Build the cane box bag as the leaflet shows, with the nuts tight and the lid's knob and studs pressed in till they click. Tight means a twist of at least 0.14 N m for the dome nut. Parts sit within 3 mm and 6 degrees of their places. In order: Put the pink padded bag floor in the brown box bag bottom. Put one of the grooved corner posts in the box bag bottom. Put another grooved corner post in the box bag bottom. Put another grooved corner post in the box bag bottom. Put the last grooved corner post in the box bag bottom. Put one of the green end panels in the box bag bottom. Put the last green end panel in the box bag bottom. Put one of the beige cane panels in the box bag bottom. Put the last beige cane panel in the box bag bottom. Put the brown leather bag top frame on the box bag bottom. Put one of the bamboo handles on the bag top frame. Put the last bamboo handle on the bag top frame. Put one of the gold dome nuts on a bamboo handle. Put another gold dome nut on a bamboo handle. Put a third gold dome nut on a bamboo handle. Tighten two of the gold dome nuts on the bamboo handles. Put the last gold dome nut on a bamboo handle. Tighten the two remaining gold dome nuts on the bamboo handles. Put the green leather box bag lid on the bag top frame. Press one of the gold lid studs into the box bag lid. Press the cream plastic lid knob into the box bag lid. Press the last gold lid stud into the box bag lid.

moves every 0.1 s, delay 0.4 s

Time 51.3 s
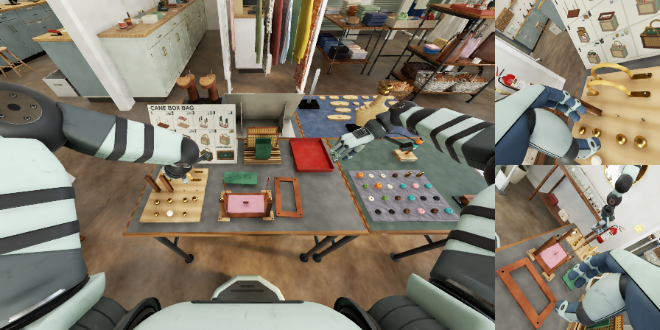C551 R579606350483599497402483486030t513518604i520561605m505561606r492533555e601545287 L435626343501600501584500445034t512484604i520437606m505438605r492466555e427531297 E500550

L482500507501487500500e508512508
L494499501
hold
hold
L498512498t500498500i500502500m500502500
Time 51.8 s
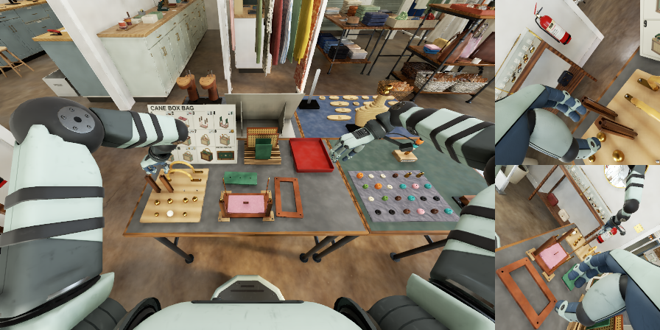C551 R579607350483599497402483486030t513518604i520561605m505561606r492533555e601546287 L412628353501600499600499497034t512484604i520437606m505438605r492466555e431539302 E500550

L498524498t501496500
L498526498t501492499i500505499m500504499r500500498
L498522499500500500500t500499500i500501500m500501500r500500501
L499517498t500502500r500500501
L500512498
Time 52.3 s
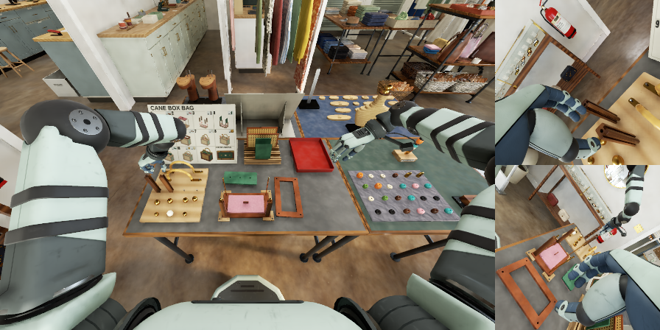C551 R579606350483599497402483486030t513518604i520561605m505561606r492533555e601545287 L410630354501600500600499501033t512484604i520438606m505438605r492466555e431540304 E500550

L500506498
hold
L499500499
Lt500497500i500504500m500503500
Lt500493500i500506500m500507500
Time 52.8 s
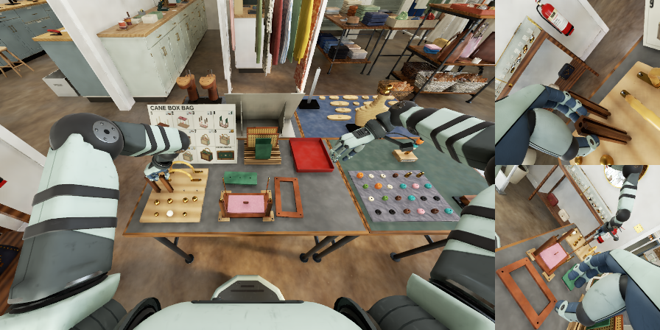C551 R579606350483599497402483486030t513518604i520561605m505561606r492533555e601545287 L410641354500600500600500501029t513481604i520440606m505440605r492466556e431548307 E500550

Lt500490500i500506500m500510500
Lt500496500i500506500m500505500
Lt500497500i500506500m500505500
Lt500499499i500502499m500501499
Lt501494498i500502498m500503498r500500498
Lt501489496i499503498m500504497
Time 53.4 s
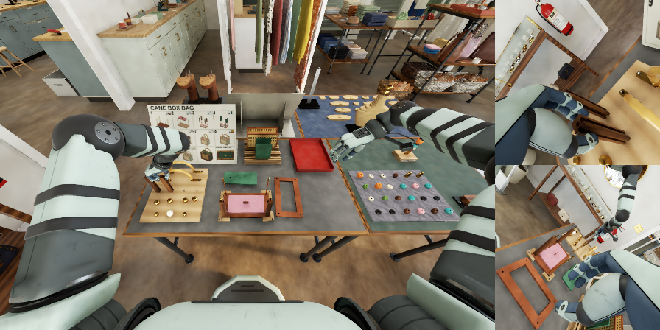C551 R579606350483599497402483486030t513518604i520561605m505561606r492533555e601545287 L410641354500600500600500501019t513477604i520445606m505446605r492466556e431548307 E500550

Lt501489497m500504498r500500497
hold
Lm500505499r500500498
Lt500492498r500500498
Li500505499m500505498r500500498
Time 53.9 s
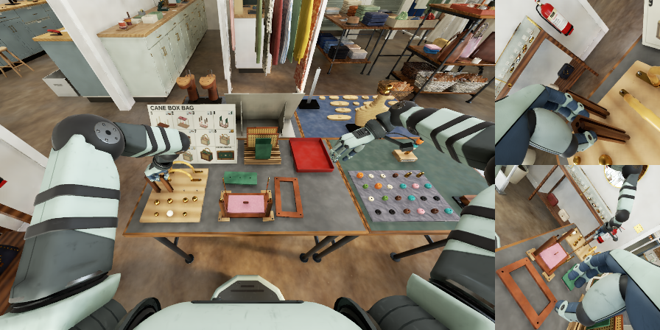C551 R579606350483599497402483486030t513518604i520561605m505561606r492533555e601545287 L410641354501600500600499501014t513475604i520448605m505448605r492466554e431548307 E500550

L500490499
L500473499i500504499r500500498
L506461498500505500500
L516459497500514500500
L527466497500523500500t500491497r500499498
L534475498500529500500
